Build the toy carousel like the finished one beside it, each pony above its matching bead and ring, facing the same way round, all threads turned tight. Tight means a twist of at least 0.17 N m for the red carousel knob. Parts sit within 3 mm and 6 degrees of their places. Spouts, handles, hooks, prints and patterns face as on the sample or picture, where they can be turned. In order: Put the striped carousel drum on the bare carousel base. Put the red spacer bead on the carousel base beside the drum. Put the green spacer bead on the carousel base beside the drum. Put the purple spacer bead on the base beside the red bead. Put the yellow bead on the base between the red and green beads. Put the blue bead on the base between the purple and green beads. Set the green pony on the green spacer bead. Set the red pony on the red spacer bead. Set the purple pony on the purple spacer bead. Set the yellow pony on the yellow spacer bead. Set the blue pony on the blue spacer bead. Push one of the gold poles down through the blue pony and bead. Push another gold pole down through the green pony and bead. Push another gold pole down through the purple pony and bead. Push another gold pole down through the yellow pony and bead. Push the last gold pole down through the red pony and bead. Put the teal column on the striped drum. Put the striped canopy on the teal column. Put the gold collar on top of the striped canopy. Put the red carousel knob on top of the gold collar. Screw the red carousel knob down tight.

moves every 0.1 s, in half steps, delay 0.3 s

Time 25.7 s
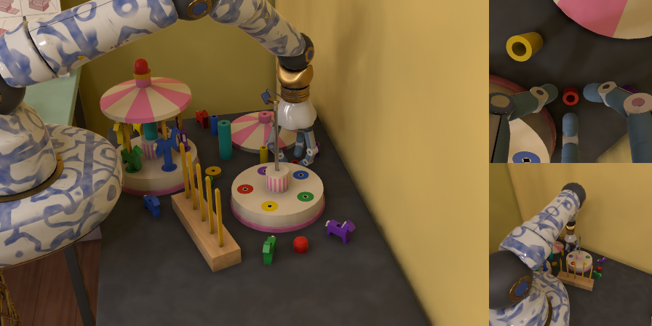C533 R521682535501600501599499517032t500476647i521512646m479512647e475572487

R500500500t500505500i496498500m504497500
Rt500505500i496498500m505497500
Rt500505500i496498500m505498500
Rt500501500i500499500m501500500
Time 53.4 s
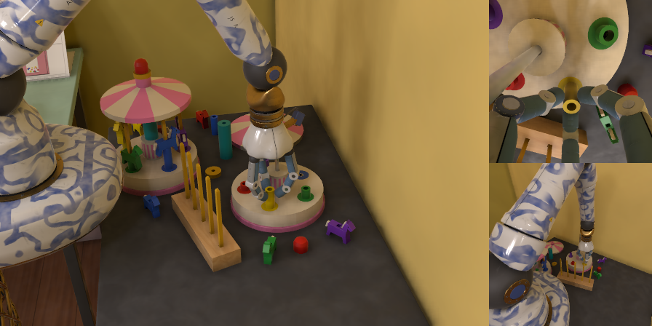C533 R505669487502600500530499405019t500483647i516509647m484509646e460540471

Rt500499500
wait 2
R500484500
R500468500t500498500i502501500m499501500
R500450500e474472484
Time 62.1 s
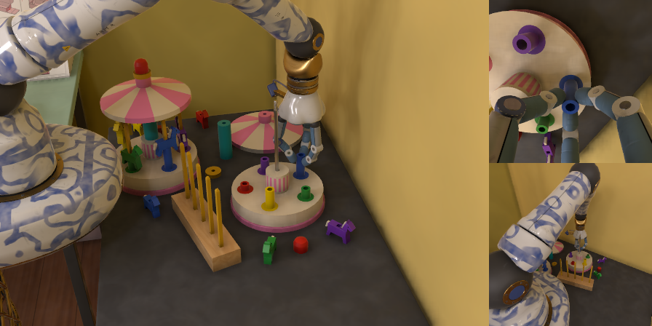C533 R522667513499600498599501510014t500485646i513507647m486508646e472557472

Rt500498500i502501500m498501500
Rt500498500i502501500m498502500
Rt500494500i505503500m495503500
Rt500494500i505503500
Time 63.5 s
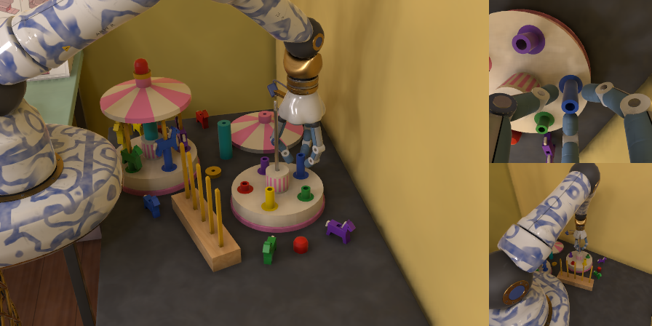C533 R522666513499600498599501510030t500477647i520511647m480511647e472556472

R500426498
R498422498
R498422500
R500420498
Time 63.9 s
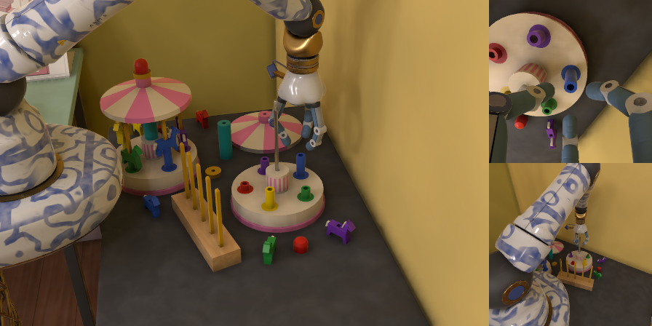C533 R522652513499600498599501510041t500471647i525514647m475514647e467549471

R498418489500502502500
R493420481500504502500e473468479
R489428466500508500500
R484438451500510500500
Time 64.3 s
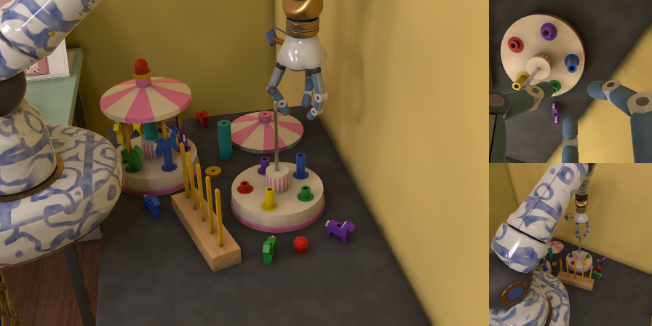C533 R522634512499600498600501510043t500471647i526515647m474514647e461541469

R479468442500512500500
R478500436500514500500
R478534434500514500500
R478560434500514500500
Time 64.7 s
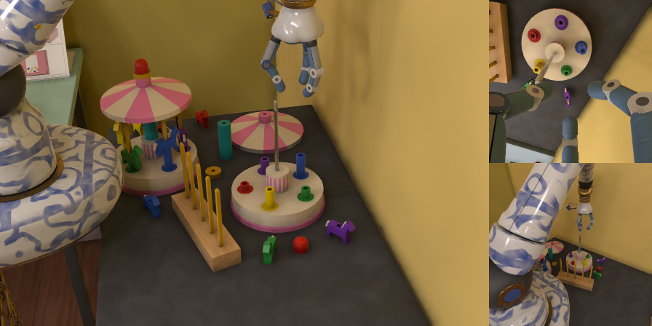C533 R518622502500600499600500502043t500471647i526515647m474514647e453532463

R480574438502514500500
R481580440502512500500
R479582442500512500500
R479580442500512498500e515518472
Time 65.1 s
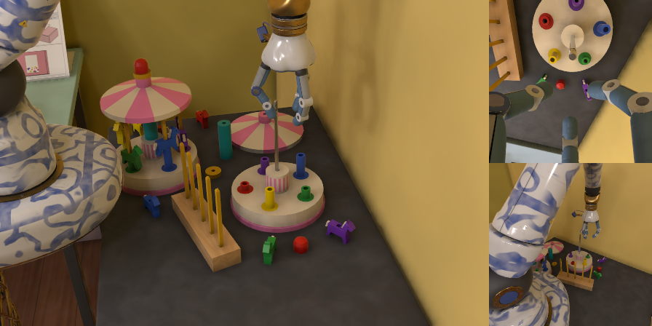C533 R514633488500600499600500491043t500471647i526515647m474514647e450530457

R479580442500512498500
R481580440500512500500
R482576447500512500500
R484570451500510498500
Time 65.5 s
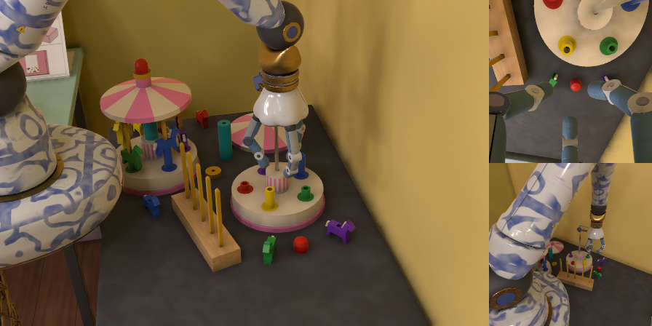C533 R509652474500600500598500482043t500471647i526515647m474514647e454534451

R486554459500508498500
R490538472500506500500
R494520485
hold
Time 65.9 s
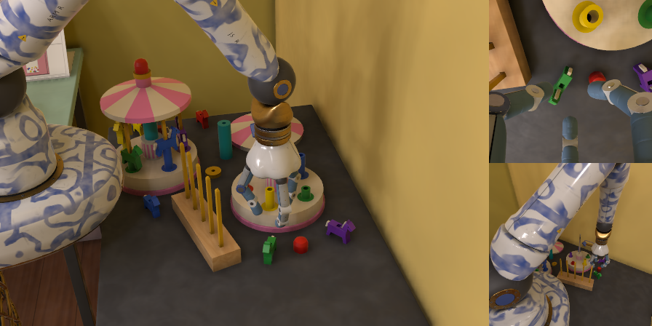C533 R506667464501600501597499474043t500471647i526515647m474514647e459540447

hold
hold
R500504500
R500508500
R500516500
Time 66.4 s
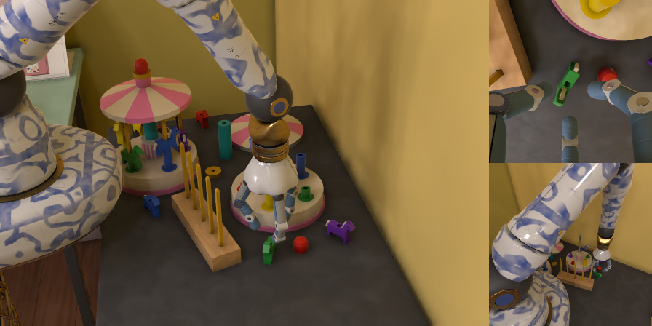C533 R505670462501600500596500473043t500471647i526515647m474514647e460541446

R500526500
R500536502
R500540502t500503500i496498500m503499500
R500532500t500506500i494497500m505497500
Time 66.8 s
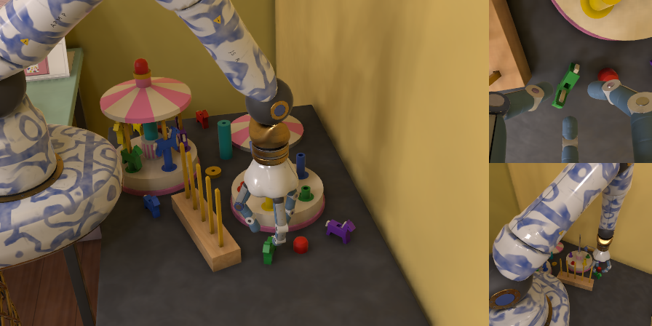C533 R505673462501600500596500473043t500471647i526515647m474514647e462544447

R500520500
R500510498t500506500i494497500m505497500
Rt500506500i494497500m505497500
R500500500t500505500i494497500m505497500
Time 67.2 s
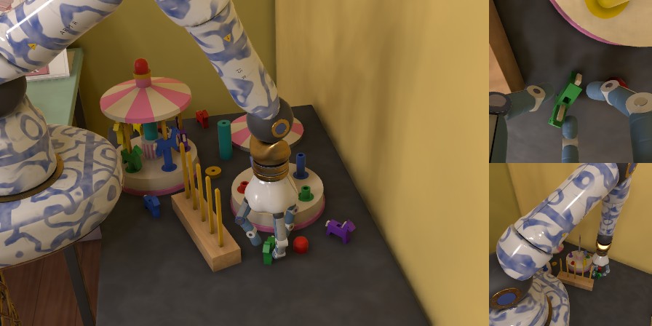C533 R505680462500600501596500473035t500475647i522513647m477513647e466548448

Rt500506500i494496499m505497500
Rt500501500i494496499m506497500
Ri494496499m501500499
R500498500m500500499
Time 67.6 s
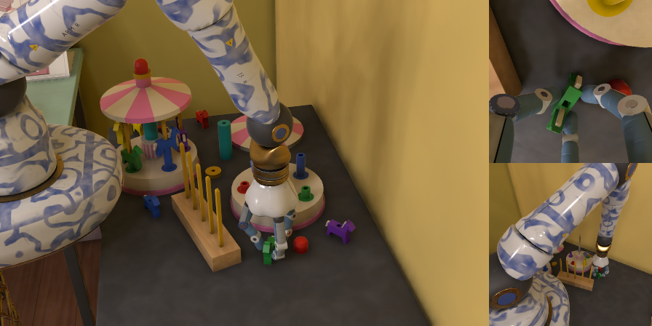C533 R505681462501600500596500473023t500481647i516510648m483510647e466549448

R500488502500496500500t500504499i498498499m503498499
R501474504500490500500t500506498i498498498m505496498
R505464509500476498500
R509460518500458498500i498497498
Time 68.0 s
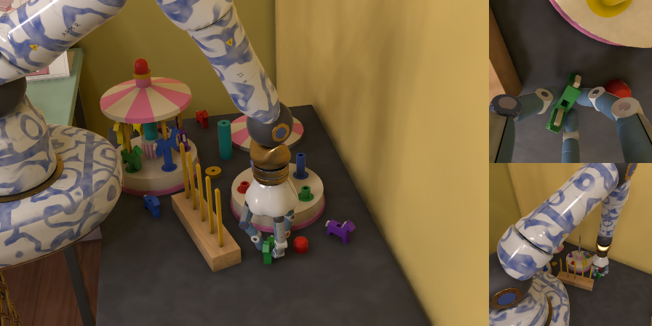C533 R505680462501600500597500474018t500480648i511508647m485509647e465548448

R512462524498440500500i499496499m501497499e489490482
R516464529498426500500i498497499m503497499e493498479
R517466531500418500500e497502483
R517468535500416500500e498504486
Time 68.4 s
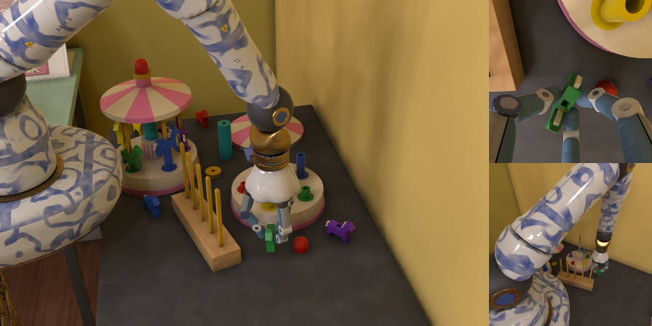C533 R506673465501600500600499498015t500481647i511508646m488508646e462544445

R519468535500416500500
R517468533500418500500
R517470533500416500500
R517470535500414500500
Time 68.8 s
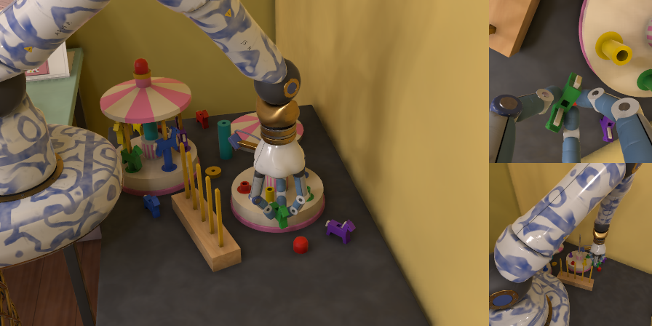C533 R510665472501600500582499558015t500481647i510508646m489508646e461545442

R519472533500416500500
R517472533500416500500
R517474535500416500500e511520492
R517476533498416500500m500497499e513522494
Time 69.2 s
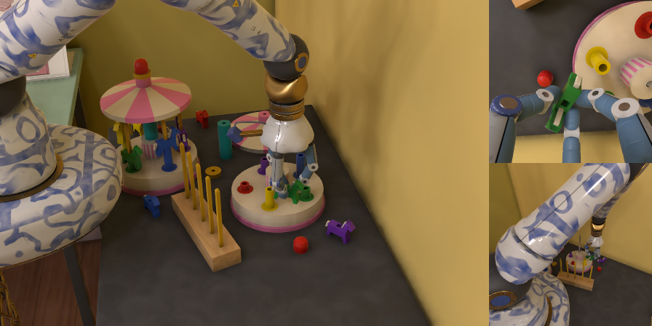C533 R514658480501600500530499595014t500481647i510508646m489508646e462547440

R517484533498416500500e516524499
R517494533500418500500m501497499
R515514531500426500500
R512530526500436498500
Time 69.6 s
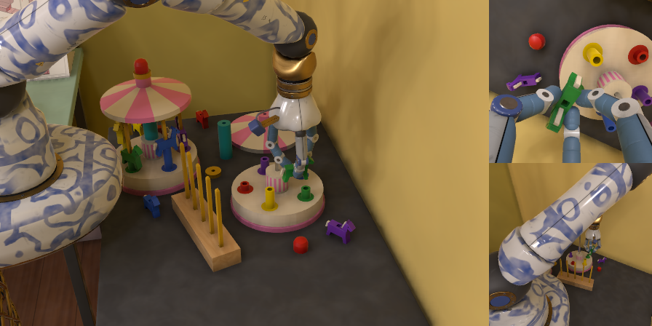C533 R518653487501600500466501594015t500481647i510508646m489508646e465552439

R509538520500452498500
R506536511500470500500
R503522505500486500500
hold
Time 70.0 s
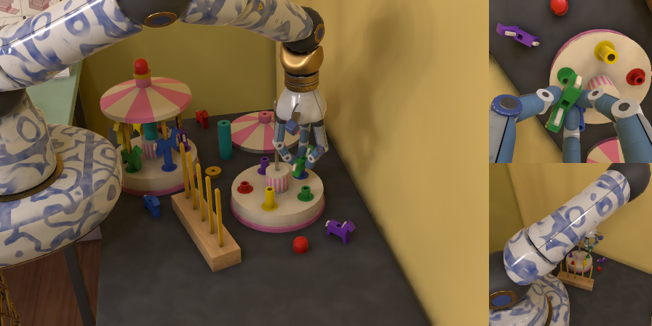C533 R521657493501600500423501564015t500481647i510508646m489508646e470559441

hold
hold
R498506502499502496500
R498512502499500494500
